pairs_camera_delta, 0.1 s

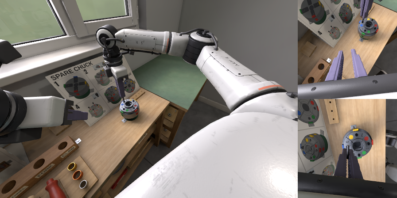R -139 -25 515, -1 71 70, 57 58 -58, 5. L -219 54 308, -4 20 98, 100 -5 5, 23. Base. Camera 499, 0 -70 -71

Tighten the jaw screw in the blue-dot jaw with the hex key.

R: position x=+0 y=+1 z=+1 rotation rx=+0.1 ry=+0.2 rz=+0.3 grip=-5 | L: position x=+0 y=+0 z=+0 | base forward=+0 left=+0 turn_left=+0.0
